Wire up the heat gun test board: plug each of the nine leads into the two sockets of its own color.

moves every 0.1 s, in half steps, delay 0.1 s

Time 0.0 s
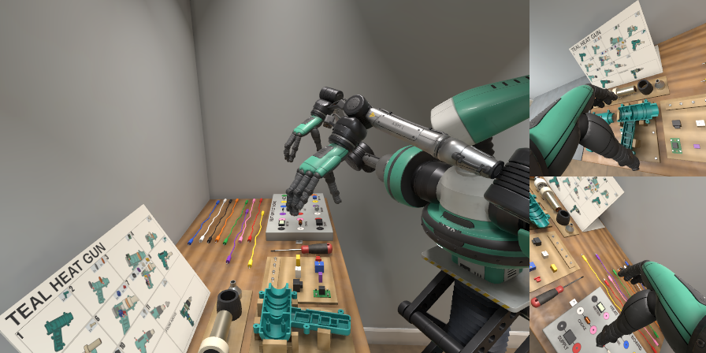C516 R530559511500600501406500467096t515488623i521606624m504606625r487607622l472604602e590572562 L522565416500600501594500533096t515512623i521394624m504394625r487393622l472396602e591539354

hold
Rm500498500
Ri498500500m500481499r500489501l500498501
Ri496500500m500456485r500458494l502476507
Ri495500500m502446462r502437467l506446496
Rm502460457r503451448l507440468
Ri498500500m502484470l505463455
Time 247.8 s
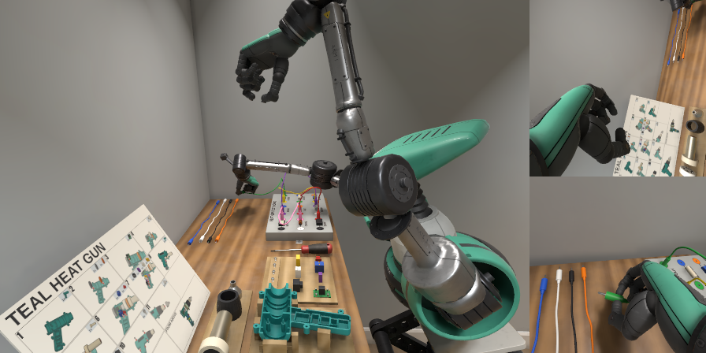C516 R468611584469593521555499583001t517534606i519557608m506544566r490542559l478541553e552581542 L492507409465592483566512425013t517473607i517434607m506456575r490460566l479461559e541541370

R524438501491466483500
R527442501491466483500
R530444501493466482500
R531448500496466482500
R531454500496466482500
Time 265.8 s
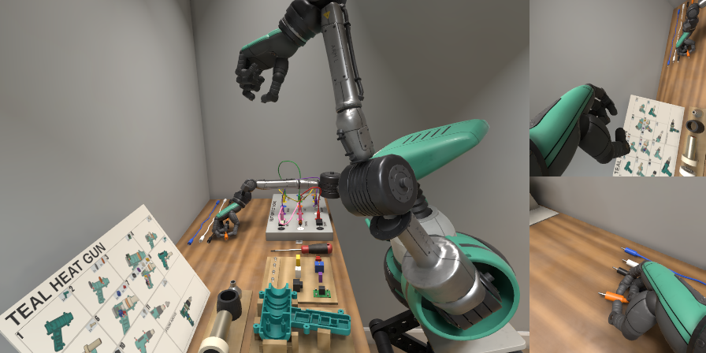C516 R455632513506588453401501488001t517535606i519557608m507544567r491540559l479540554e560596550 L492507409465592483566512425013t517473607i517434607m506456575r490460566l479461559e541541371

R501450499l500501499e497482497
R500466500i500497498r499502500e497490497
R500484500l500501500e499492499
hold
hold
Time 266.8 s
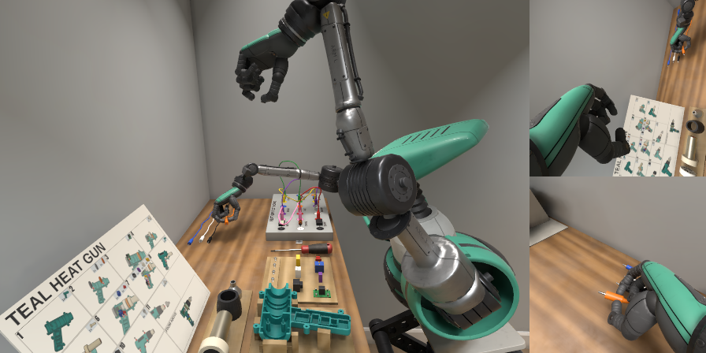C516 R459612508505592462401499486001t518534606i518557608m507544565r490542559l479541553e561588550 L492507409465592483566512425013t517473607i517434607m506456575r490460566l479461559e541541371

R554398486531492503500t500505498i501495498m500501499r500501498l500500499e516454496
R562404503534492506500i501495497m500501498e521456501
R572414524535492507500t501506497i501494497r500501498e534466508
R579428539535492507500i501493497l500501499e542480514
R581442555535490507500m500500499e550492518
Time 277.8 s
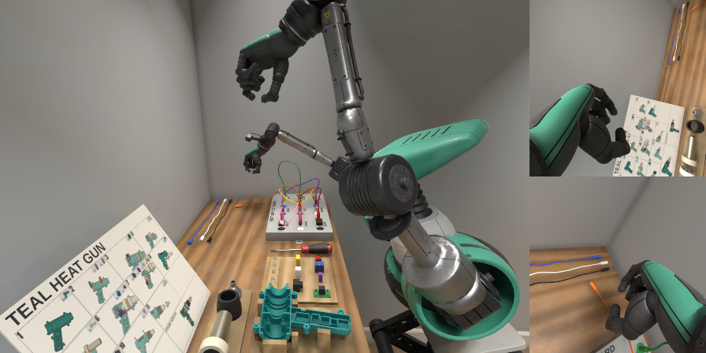C516 R478592584489599493439499579012t518528607i517566608m506543574r490540566l479539560e573584554 L492507409465592484566512425013t517473607i517434607m506456575r490460566l479461559e541541371

R459546516489532520500
R462550516489532520500
R465556513490532521500
R468562513492532523500
R472568511492532523500
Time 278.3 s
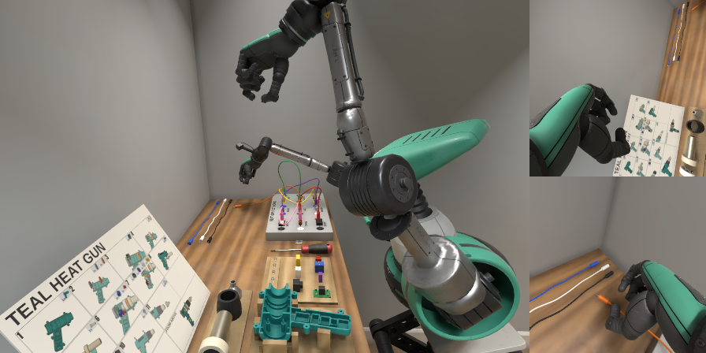C516 R466607587467594489467499594012t518528607i517566608m506543574r490540566l479539560e571589554 L492507408465592484566512425013t517473607i517434607m506456575r490460566l479461559e541541371

R476574510494532523500
R480574509496530521500
R489550506497520514500
hold
R501500499
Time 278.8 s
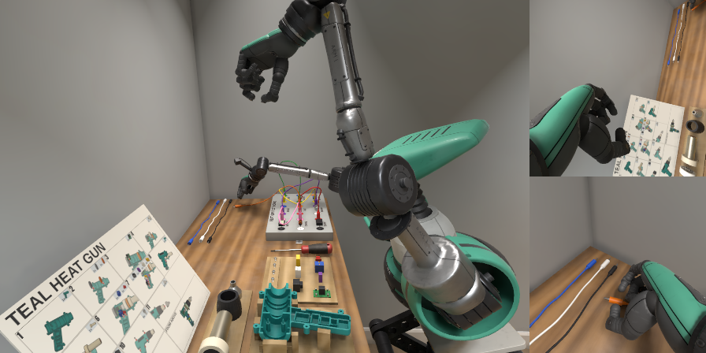C516 R461621589453588494486500599012t518528607i517566608m506543574r490540566l479539560e572594555 L492507409465592483566512425013t517473607i517434607m506456575r490460566l479461559e541541371

hold
R501504501
R499526513500494500500
R499548524500488500500e511506503
R500560528500486500500
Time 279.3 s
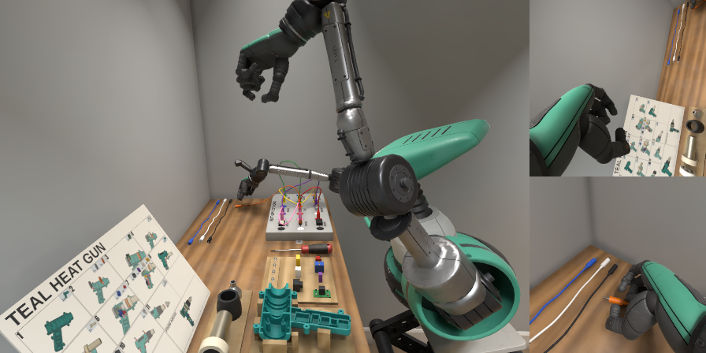C516 R461624591453588492483500599012t518528607i517566608m506543574r490540566l479539560e572595555 L492507408465592484566512425013t517473607i517434607m506456575r490460566l479461559e541541371

R501556524500488500500
R501548513
R500532506
R500516500
hold
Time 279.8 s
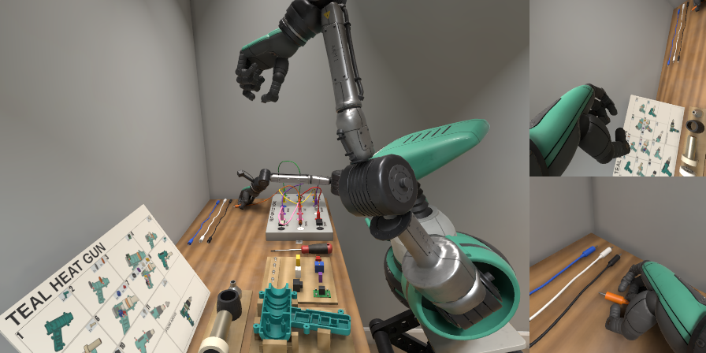C516 R461636595453588489477500597012t518528606i518566607m506543574r490540566l479539560e573597556 L492507408465592484566512425013t517473607i517434607m506456575r490460566l479461559e541541370

hold
Rt499499500
Rt499502500i500498501
Rt499504500i500496501
hold
Ri500495500
Rt500502500i501495500
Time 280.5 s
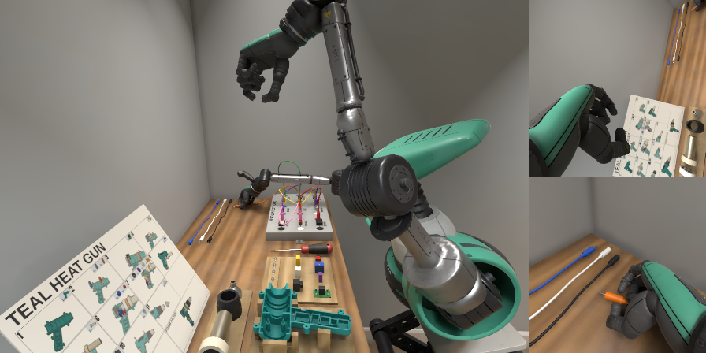C516 R461636595453588489477499597007t518531606i518563608m506543574r490540566l479539560e573597556 L492507408465592484566512425013t517473607i517434607m506456575r490460566l479461559e541541370

Rt500502500
Rt499502500i500496500
Rt499503501i500496501
Rt500499500i499500500
Rt500502499i500497499m500500499r500500499l500500499
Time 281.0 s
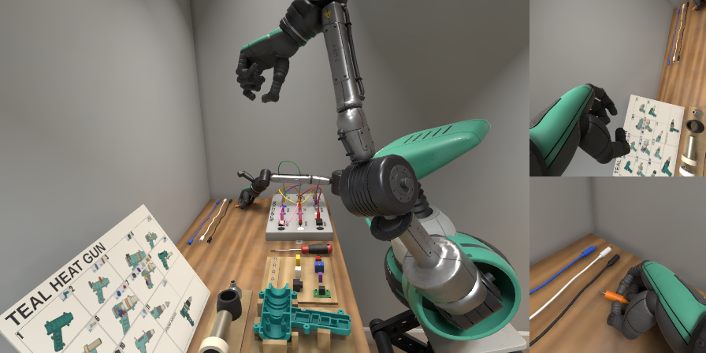C516 R461636595453588489477500597002t518534607i518558608m506543574r490540566l479539560e573597556 L492507408465592484566512425013t517473607i517434607m506456575r490460566l479461559e541541370

Rt500505497i501495497m500500497r500500497l501500497
R500506500t500507497i501494497
R500504500m500500497r500500497l501501497
R500498500i501494498m500500497r500500497l501501497
R500488500m500500497r500500497
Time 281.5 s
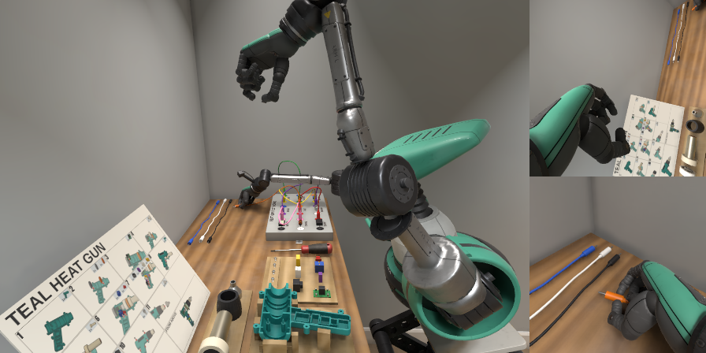C516 R461636595454588489477500597001t518535605i519557607m507544571r490540562l479539556e573597556 L492507408465592484566512425013t517473607i517434607m506456575r490460566l479461559e541541370

R500476500m500500497r500500497l500500498
R500466497t501503499i501496498m500500497r500501497l500500498
R500456497t500502500i500498499m500500497l500501498
R501450499l500501499
R500464500t500502499m500501499r499501500
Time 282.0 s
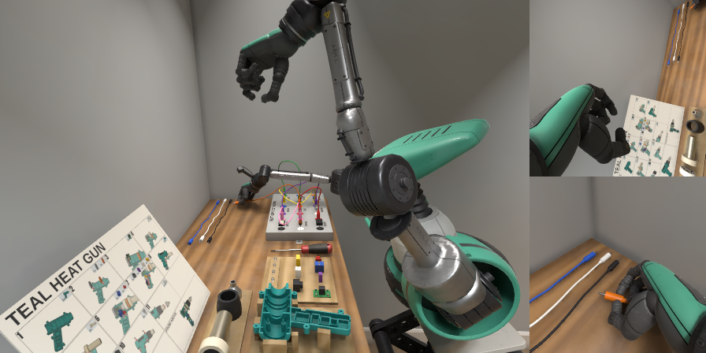C516 R461628594454588489477500597001t518534606i518557608m507544566r490541558l479540552e573596556 L492507408465592483566512425013t517473607i517434607m506456575r490460566l479461559e541541370

Rl500500501
hold
hold
R513458487501490493500
R525416474503480486500
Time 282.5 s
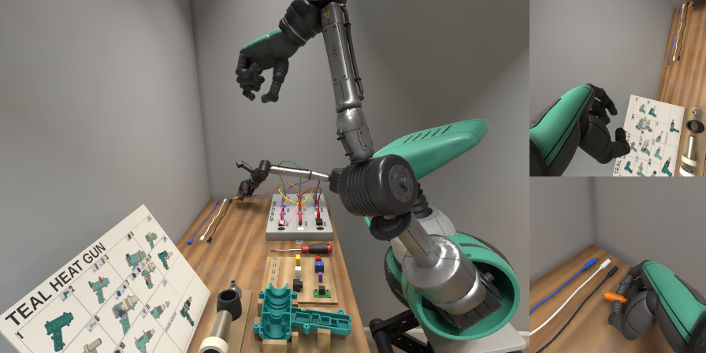C516 R461625594454588489477500597002t517534606i518557608m507545565r490542558l478541553e573595556 L492507409465592483566512425013t517473607i517434607m506456575r490460566l479461559e541541370

R531394466507472482500m500500501e506464500
R532402465508470480500t501504498i501496498m499500500
R531410463510468479500t501503499i501497499m500500499r500501499l500501499
R531422463510468479500t501504498i501496498
R532432462513468479500m500500499r500501498
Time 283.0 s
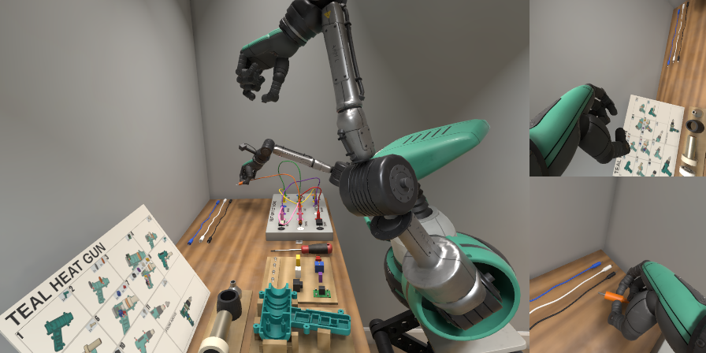C516 R469601586473595487453499588002t518534606i519557608m506545565r490542558l478541553e573587555 L492507408465592484566512425013t517473607i517434607m506456575r490460566l479461559e541541371

R535436462514468480500t500502499i500498499r500500499
R538442459514468480500t500503499i500497499
R539448457516470482500t500502499i500498499m500500501r500500501
R539456457516470482500i500497499l501499501
R542458457517468483500t501503498i501496498
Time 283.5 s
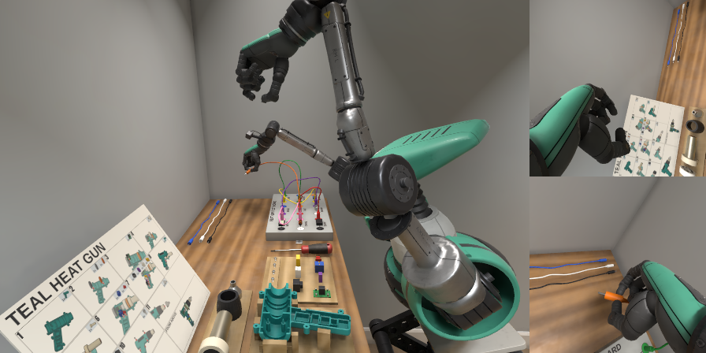C516 R479587577491599494433498574002t518534606i518558608m506545564r490542557l478542552e573584554 L492507408465592483566512425013t517473607i517434607m506456575r490460566l479461559e541541371

R545462457518468484500t501504498m500500499r500500499l501500500
R549466456518470487500t500503499
R552470456518470487500t500504499l500501499
R552472456520468486500t500505498i501495497m500500499r500501499
R555476456521468487500r500501499l500500499
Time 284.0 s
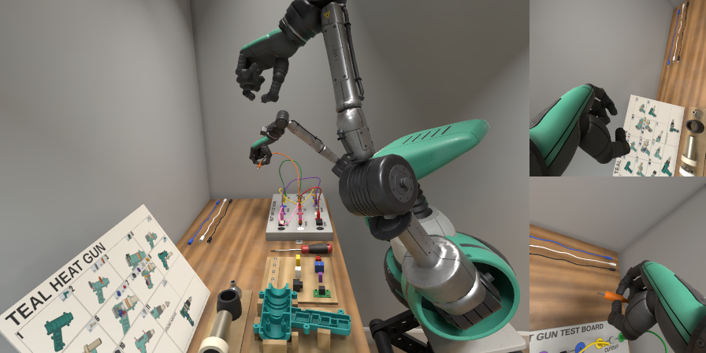C516 R491578567503599510415497553002t518534606i519557608m506545564r490542557l479541552e578582555 L492507408465592483566512425013t517473607i517434607m506456575r490460566l479461559e541541371

R556480455521470490500t501506497i501494497e530500507
R561482459520470491500e537504508
R564484462521470493500t501507497i501493497m500501499
R566488464521468493500
R568492469523468494500
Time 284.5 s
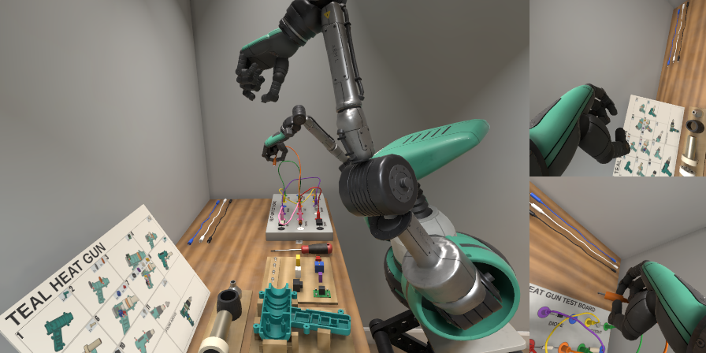C516 R506572557506595530404497527001t518535606i519557608m506545563r490543556l478541551e586584557 L492507408465592484566512425013t517473607i517434607m506456575r490460566l479461559e541541371

R571494477523470497500
R573496483523470497500
R576498494523470497500
R579502505523470500500
R581506521523470503500
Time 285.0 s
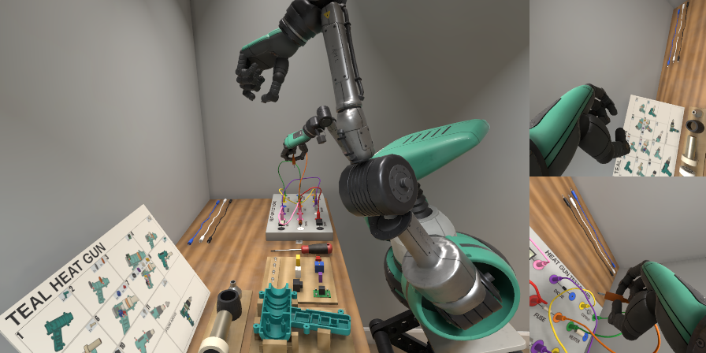C516 R526571552496585552400497496001t518535606i519557608m506545562r490543556l478541551e600593559 L492507408465592484566512425013t517473607i517434607m506456575r490460566l479461559e541541371

R581510535523468503500
R579516554521468504500e590566483
R577524568521470504500t501506497i501494497r500500499e600570470
R565534579521472507500t500504498i500496498e602572457
R551544588518474507500t500503499i500497499m500499501r500500501e579570455
